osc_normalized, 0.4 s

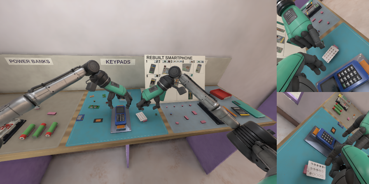R 507 -217 53, 0 0 -100, 13 99 0, 28, tips 16 17 106, 16 77 108, 6 44 75, -10 40 66, -22 39 60. L 559 -82 65, 0 -1 -100, 14 99 -1, 63, tips 15 -8 124, 24 -86 126, 6 -86 125, -10 -40 66, -21 -39 60. Base. Camera 169 -30 413, 78 -29 -55, -32 -95 6

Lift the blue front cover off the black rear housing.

[0.000, 0.000, 0.000, 0.000, 0.000, 0.000, 0.42, 0.000, 0.000, 0.000, 0.000, 0.000, 0.000, 0.000, 0.000, 0.000, 0.000, 0.000, 0.000, 0.000, 0.000, 0.000, -0.022, -0.013, -0.117, 0.000, 0.001, -0.015, -0.33, 0.000, 0.000, 0.000, 0.000, 0.000, 0.000, 0.000, 0.000, 0.000, 0.000, 0.000, 0.000, 0.000, 0.000, 0.000, 0.000, 0.000, 0.000]
